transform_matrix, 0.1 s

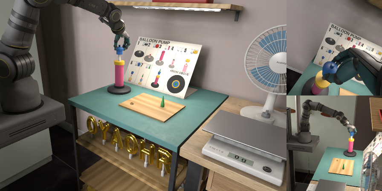R 545 -59 1115, 7 36 -93, 98 -17 1, 33, tips 16 16 104, 17 62 105, 3 61 104. Base. Camera -267 -778 1300, 76 53 -38, 58 -81 5
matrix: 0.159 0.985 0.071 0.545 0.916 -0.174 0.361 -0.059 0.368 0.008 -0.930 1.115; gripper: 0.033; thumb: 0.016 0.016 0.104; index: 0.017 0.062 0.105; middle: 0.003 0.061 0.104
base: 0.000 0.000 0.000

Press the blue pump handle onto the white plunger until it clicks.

matrix: 0.165 0.985 0.058 0.544 0.916 -0.174 0.360 -0.059 0.365 -0.006 -0.931 1.108; gripper: 0.030; thumb: 0.015 0.015 0.104; middle: 0.003 0.061 0.105
